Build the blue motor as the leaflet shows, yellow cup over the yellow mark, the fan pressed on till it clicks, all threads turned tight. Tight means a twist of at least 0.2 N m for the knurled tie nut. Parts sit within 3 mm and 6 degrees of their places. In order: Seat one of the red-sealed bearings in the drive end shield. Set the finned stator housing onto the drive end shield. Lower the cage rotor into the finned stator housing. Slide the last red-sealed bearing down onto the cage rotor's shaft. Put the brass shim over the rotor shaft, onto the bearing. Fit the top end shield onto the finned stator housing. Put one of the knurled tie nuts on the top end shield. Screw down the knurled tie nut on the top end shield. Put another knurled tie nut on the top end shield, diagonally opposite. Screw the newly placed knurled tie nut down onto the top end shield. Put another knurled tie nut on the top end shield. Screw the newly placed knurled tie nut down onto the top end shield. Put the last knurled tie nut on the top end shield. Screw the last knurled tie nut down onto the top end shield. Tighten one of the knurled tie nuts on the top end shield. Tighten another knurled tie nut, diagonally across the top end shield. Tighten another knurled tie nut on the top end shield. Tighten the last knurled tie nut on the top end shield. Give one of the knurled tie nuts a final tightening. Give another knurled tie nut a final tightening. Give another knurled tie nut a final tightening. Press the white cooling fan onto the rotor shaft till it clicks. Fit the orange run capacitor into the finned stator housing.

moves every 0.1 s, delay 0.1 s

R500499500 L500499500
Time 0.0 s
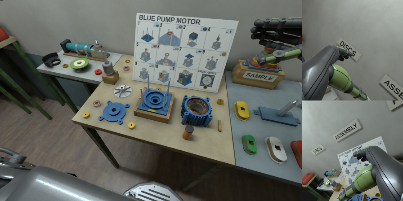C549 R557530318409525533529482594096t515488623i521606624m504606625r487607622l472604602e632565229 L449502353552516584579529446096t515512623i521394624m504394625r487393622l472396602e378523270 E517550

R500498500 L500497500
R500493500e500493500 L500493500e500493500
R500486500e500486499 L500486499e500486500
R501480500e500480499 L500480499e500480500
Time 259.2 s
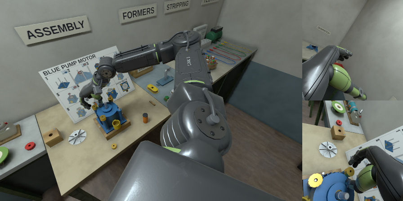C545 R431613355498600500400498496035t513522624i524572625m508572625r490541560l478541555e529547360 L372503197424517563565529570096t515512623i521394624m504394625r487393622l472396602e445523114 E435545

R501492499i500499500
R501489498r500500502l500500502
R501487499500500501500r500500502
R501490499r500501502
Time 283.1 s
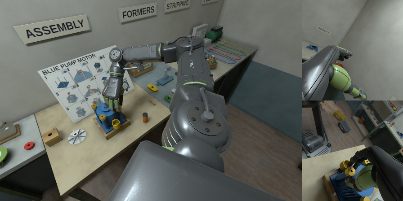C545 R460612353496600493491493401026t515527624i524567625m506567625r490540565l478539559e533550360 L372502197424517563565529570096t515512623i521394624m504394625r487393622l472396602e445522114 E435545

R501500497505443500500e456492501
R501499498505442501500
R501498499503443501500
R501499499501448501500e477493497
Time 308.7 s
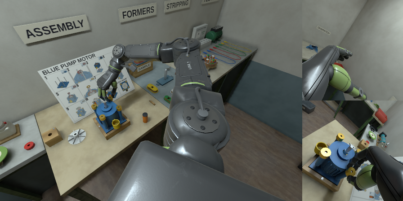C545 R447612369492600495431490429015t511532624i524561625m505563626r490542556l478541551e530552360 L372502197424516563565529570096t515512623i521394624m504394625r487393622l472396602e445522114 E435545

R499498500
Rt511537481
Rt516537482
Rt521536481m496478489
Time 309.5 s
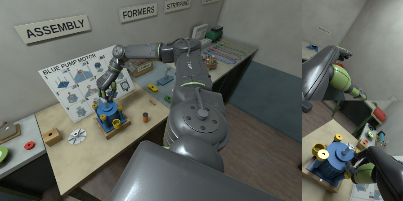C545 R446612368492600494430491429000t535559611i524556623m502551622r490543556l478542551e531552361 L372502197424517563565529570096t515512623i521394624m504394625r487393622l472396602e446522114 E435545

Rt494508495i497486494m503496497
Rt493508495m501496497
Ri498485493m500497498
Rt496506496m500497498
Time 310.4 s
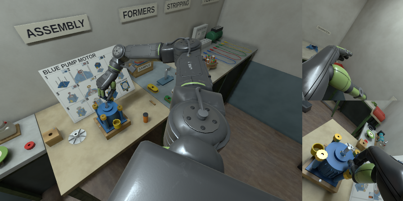C545 R446612368492600495430490430000t532564609i521557623m506553622r490543556l478542551e532552360 L373502197424517563565529570096t515512623i521394624m504394625r487393622l472396602e446522114 E435545

R506493502t501498501i500502500m500501500
R505490502t500495501i499504499m500502499
R504488502t499491503i499505499m500504499
R502490501t494475511i501512501m500512500r500499502l500499501
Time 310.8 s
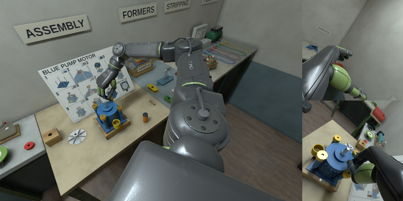C545 R447609369492600495429490430000t533561609i521560623m506559624r490543556l478542551e532552360 L373502197424517563565529570096t515512623i521394624m504394625r487393622l472396602e446522114 E435545

R500492500t488472513i502508502m501512502r500498506l501498506
Rt487474511r500498505l500498504
R500498499t489483505i502501500r500498504l501498504
Rt493491502i501500500r500498503l500499504
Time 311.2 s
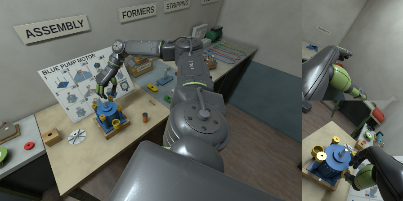C545 R447607369492600495430491430023t521531623i522570625m506569625r490541561l478540555e532552360 L372502197424517563565529570096t515512623i521394624m504394625r487393622l472396602e445522114 E435545

Rt496495501r500498503
Rr500500502
Rt499498500r500500502l501500501
Rt499499500l501500501
Rr500501502
R501499499500499501500t499501500i500501500
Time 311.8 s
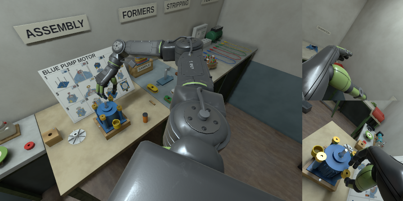C545 R447607369492600495430491430031t516524624i523570625m506570625r490539565l479539559e532552360 L372502197424517563565529570096t515512623i521394624m504394625r487393622l472396602e445522114 E435545

R501497499500495501500t499500500i501500500
R501496500501491500500
R500499499501485500500e484496502
R500504499500483500500
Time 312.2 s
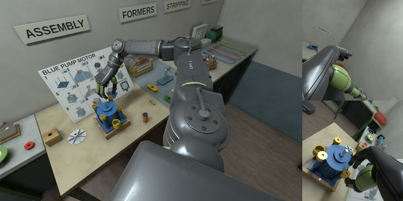C545 R447606369492600495435490425031t515524624i524570625m506570625r490540566l479539560e530551360 L372502197424517563565529570096t515512623i521394624m504394625r487393622l472396602e445522114 E435545

R500510499500487499500
R501514499500492499500
R501510499500496500500
R501505499
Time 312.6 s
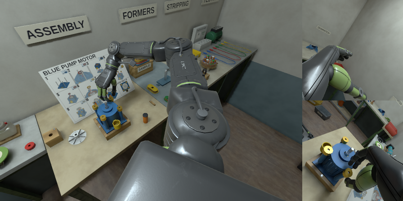C545 R447612369494600493451491413031t515524624i524570625m506570625r490540566l479539560e523553361 L372503197424517563565529570096t515512623i521394624m504394625r487393622l472396602e445523114 E435545

R501502499
hold
hold
Rt500501500m500499500
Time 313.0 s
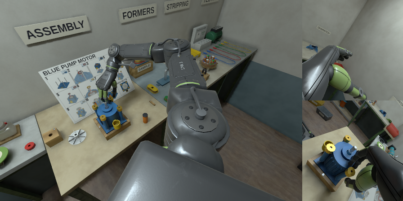C545 R447613369493600493451491413031t515524624i524570625m506570625r490540566l479539560e523553361 L372503197424517563565529570096t515512623i521394624m504394625r487393622l472396602e445523114 E435545

Rt500511500i500489500m500489500
hold
Rt501506499i499497499m500498499
Rt503524490i498492496m499491494r500500498l500501498
Rt506543476i496481491m499481489r500500497l500500497
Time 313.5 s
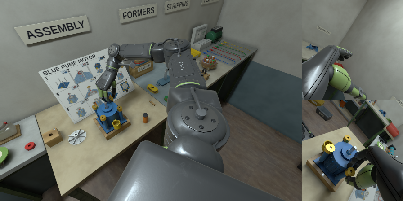C545 R447613369493600493451491413019t514529625i524563626m507563626r490540566l479539560e523553361 L372503197424517563565529570096t515512623i521394624m504394625r487393622l472396602e445523114 E435545

R501498499t508550467i496474488m498476486l501500497
Rt507548469r500500497l501500497
Rt507548468i496472488m497473486r500500497
Ri495473488m497473485l500500498
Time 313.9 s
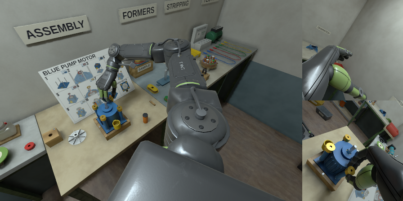C545 R447614369493600493451491413015t516533623i525563624m508564624r490540563l479539556e523553361 L372503197424517563565529570096t515512623i521394624m504394625r487393622l472396602e445523114 E435545

Rt507548468r500500497l500500498
Rt507546471i497474488m499475486l500500498
Rt508547470r500500497l500501498
R499497499500505500500t508546471m500476487l500501498
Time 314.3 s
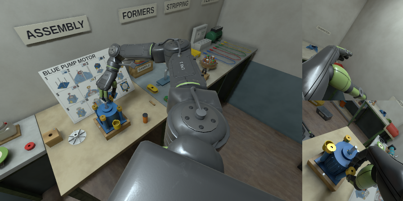C545 R447613369493600493451491413015t514533623i523563625m505562624r491540559l479539554e523553361 L372503197424517563565529570096t515512623i521394624m504394625r487393622l472396602e445523114 E435545

R500497498500512500500i493479491r499501498
R500497498500517500500i492481491m500475486l500501499
R500497498500519500500t508544473i492483492m499476487
R499497498501514500500t509542476i492484493m499477487r500501499l500501499
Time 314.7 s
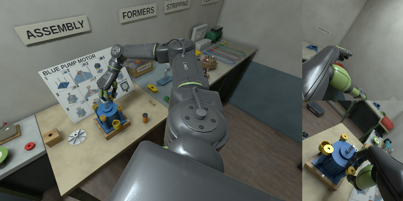C545 R447613369493600494436491424012t511534623i528558624m506563625r490541557l478541552e530553360 L372503197424517563565529570096t515512623i521394624m504394625r487393622l472396602e445523114 E435545

R499496498501507501500t511539479i493486494m499477488r500502499l500501499
R498496499500502501500t513538480
R497497500t514537480m500477488
hold
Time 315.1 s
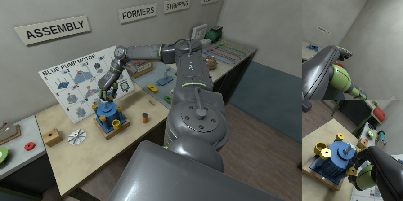C545 R448613369492600494429490430012t509534623i526559624m503564625r490542556l478542551e532553360 L372503197424516563565530570096t515512623i521394624m504394625r487393622l472396602e445523114 E435545

Rt515537480
Rt523536480
Ri495485493
Rt519536480m504479489
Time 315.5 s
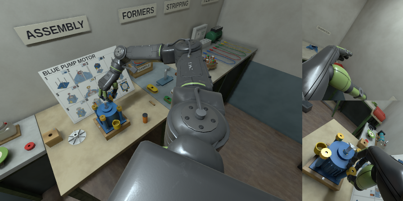C545 R447613369492600494430490430012t515533623i526559624m502563624r490543556l478542551e531553360 L372503197424516563565530570096t515512623i521394624m504394625r487393622l472396602e445523114 E435545

Rt509522484m503484491
Rt499510492i497487494m503491494
Rt495508495i498488495m503495497
Rt492504498i498488495
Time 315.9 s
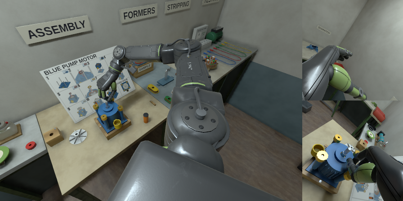C545 R447613368491599494430490430000t536567605i521554622m504552620r490543556l478542551e532553361 L372503197425517563565529570096t515512623i521394624m504394625r487393622l472396602e446523114 E435545

Ri499488494m500495497
Rt495503498
hold
Ri499487493m501495497
Ri499486493
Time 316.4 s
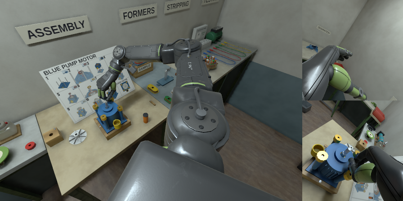C545 R446613368491599494430490430000t533567605i521555622m505553621r490543556l478542551e532553361 L373503197424517563565529570096t515512623i521394624m504394625r487393622l472396602e446523114 E435545

Rt497503499
R506498505t499501499i500494497m500497498
R507496505t501498500i500501500m499500500
R507493505t501496500i499504500m499502500
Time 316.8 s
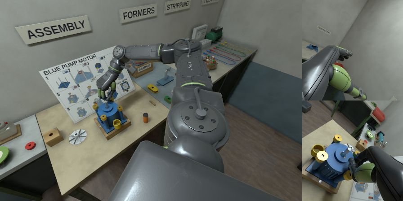C545 R447612368491599494429490430000t533568605i520556622m506555621r490543556l478542551e532553361 L373503197424517563565529570096t515512623i521394624m504394625r487393622l472396602e446523114 E435545

R506490504t500494501i499505500m499503499
R504490503t496479511i500513502m500508500r500499502l500499502
R501491501t490471516i502512502m501510502r500499504l500499503
R500495499500499500500t488469515i503507502m501509503r500497505l501497504
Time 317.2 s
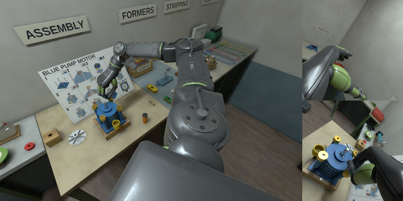C545 R447608369491599495429490430001t531550614i520567624m505564623r490542558l478541552e532552360 L372503197424517563565530570096t515512623i521394624m504394625r487393622l472396602e445523114 E435545

Rt487477509i503503501m501505502r500499506l501498505
Rt491485505m501503502l500500503
Rt494492503m500502501r500501503l500500503
Rt496496501r500500502
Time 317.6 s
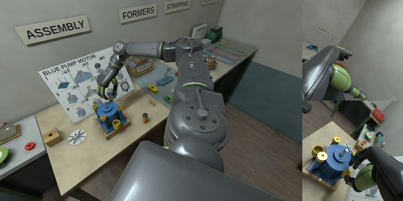C545 R447608369491599494430490430029t518525624i523570625m506570625r490541564l478540557e532552360 L372503197424517563565529570096t515512623i521394624m504394625r487393622l472396602e445523114 E435545

Rt498498500r500500502
Rl501500502
Rr500500501
hold
R500500499500498500500
R500502499500494500500
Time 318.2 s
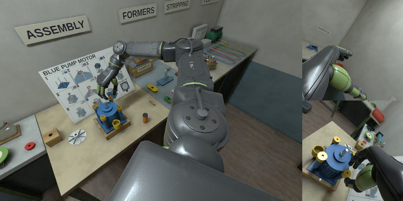C545 R447608369491599494430490429031t516524624i523570625m506570625r490540566l479539559e532552360 L372503197424517563565529570096t515512623i521394624m504394625r487393622l472396602e445523114 E435545

R500505500500489500500
R500508500501485500500e481499502 Le501500500
R500509499501485500500
R500506499500488500500
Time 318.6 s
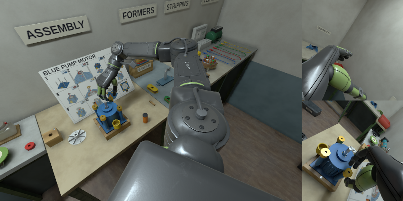C545 R447611369492600494441490420031t516524624i523570625m506570625r490540566l479539560e527552361 L372503197424517563565529570096t515512623i521394624m504394625r487393622l472396602e445523114 E435545

R500503498500493499500
hold
R501499499500499500500
hold
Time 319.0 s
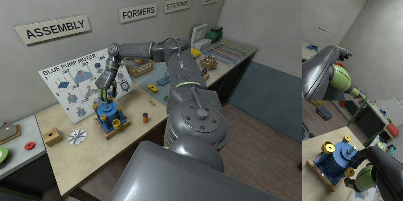C545 R447613369494600493451491413031t516524624i523570625m506570625r490540566l479539560e523553361 L372503197424517563565529570096t515512623i521394624m504394625r487393622l472396602e445522114 E435545

hold
Rt499501500m500499500
Rt499511500i501490500m500489500
hold
Rt500507500i500490500m500495500
